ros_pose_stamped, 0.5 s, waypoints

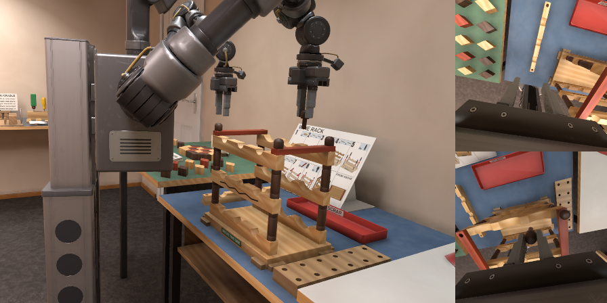R 485 -129 364, 0 0 -100, 28 -96 0, 23. L 342 233 329, 0 0 -100, 26 -97 0, 44. Base. Camera 44 -1050 439, 24 95 -19, 97 -24 5
right_pose: {position: {x: 0.4849, y: -0.1294, z: 0.3639}, orientation: {x: -0.990, y: -0.140, z: 0.001, w: 0.001}}
right_gripper: {position: 0.0227}
left_pose: {position: {x: 0.3425, y: 0.2328, z: 0.3290}, orientation: {x: -0.991, y: -0.132, z: -0.002, w: 0.001}}
left_gripper: {position: 0.0443}
base: {forward: 0.0000, left: 0.0000, turn_left: 0.000}

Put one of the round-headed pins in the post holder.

right_pose: {position: {x: 0.5099, y: -0.2383, z: 0.3639}, orientation: {x: -0.990, y: -0.140, z: 0.002, w: 0.002}}
right_gripper: {position: 0.0000}
left_pose: {position: {x: 0.3419, y: 0.2318, z: 0.3290}, orientation: {x: -0.991, y: -0.133, z: 0.000, w: 0.001}}
base: {forward: 0.0001, left: 0.0000, turn_left: 0.000}
